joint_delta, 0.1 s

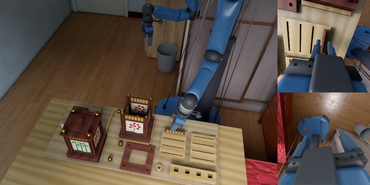R joints 2 -19 128 0 -109 -3, 310 -225 983, 1 0 -100, 0 -100 0, 94. L joints 41 -2 88 13 -82 -73, 383 412 852, 21 -12 -97, -51 -86 0, 22. Torso joints 827. Base. Camera 814 1092 1940, -22 -65 -72, -95 32 0

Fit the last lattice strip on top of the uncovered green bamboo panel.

L500502488500509498500 B500500500
